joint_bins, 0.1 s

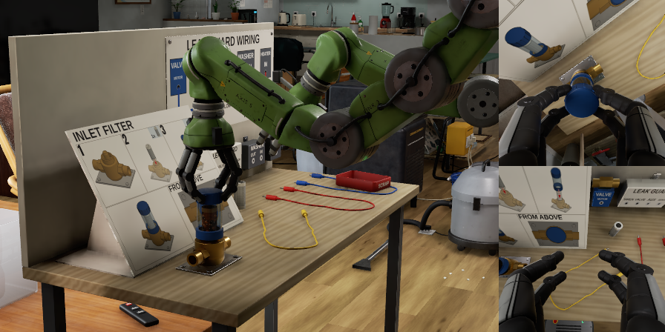R joints -12 -26 83 58 145 97 -111, 595 -110 201, 56 2 -82, 5 -100 1, 51, tips 18 -34 146, 18 34 147, -18 34 147, -18 -33 147. L joints -5 36 4 79 105 164 164, 600 156 143, 0 0 -100, -58 -81 0, 29, tips 19 22 145, 18 -23 146, -18 -23 146, -18 23 146. Torso joints 780. Base. Camera -163 1387 511, 47 -86 -21, -88 -48 0

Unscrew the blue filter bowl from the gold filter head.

128 128 128 128 128 128 128 104 128 128 128 128 128 128 128 128 128 128 128 128 128 128 129 127 127 129 125 54 128 133 129 128 121 130 128 121 130 128 136 130 128 128 128 128
